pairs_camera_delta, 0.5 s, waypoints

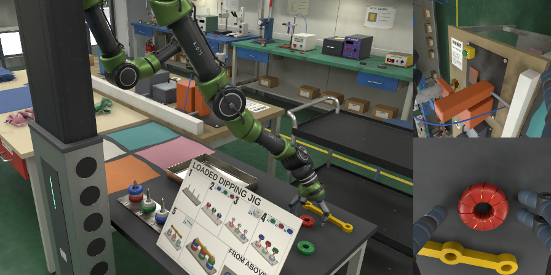R 352 286 1324, -1 92 40, -87 -21 45, 76, tips 0 -47 145, 12 46 146, -12 46 146. L 15 -269 1728, 53 41 74, -50 86 -12, 126, tips 0 75 145, 12 -74 147, -12 -74 147. Base. Camera 814, 2 -91 -41

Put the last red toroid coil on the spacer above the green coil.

R: position x=+0 y=+0 z=+0 grip=-19 thumb thumb_x=+0 thumb_y=+10 thumb_z=+0 index index_x=+0 index_y=-10 index_z=+0 middle middle_x=+0 middle_y=-10 middle_z=+0 | L: position x=+0 y=+0 z=+0 rotation rx=+0.0 ry=+0.0 rz=-0.1 | base forward=+0 left=+0 turn_left=+0.0
